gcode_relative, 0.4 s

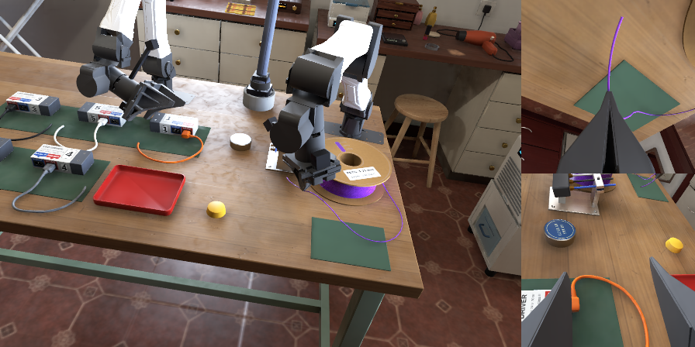R 303 -150 121, 17 92 -35, 89 1 45, 75. L 478 201 90, 8 24 -97, -61 78 15, 0. Camera 1130 213 606, -78 -12 -61, -23 97 10

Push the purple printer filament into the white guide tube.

T1 G91 G1 X-1.7 Y84.9 Z-15.5 A3.4 B-0.3 C12.6 S75.0
T2 G91 G1 X-28.8 Y-5.0 Z21.0 A6.3 B0.3 C-13.6 S0.0
